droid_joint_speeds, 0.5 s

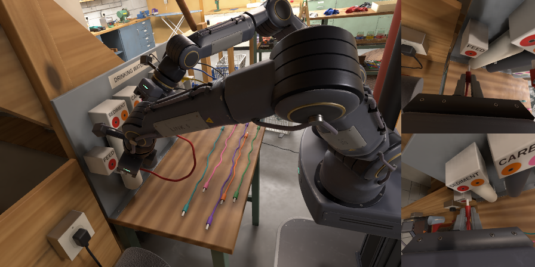R joints -37 57 15 55 -46 44 74, 611 228 313, 58 38 -72, -4 -87 -49, 12. L joints 42 32 40 88 -24 33 5, 608 307 219, 56 -27 -78, 2 -94 34, 12. Torso joints 465. Base. Camera 213 716 613, 34 -78 -52, -94 -33 -12

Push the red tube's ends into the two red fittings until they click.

[0.02, 0.08, 0.05, -0.17, 0.04, 0.05, -0.13, 1.00, -0.02, 0.07, 0.01, -0.10, 0.01, 0.03, -0.05, 1.00, 0.000, 0.000, 0.000, 0.000]
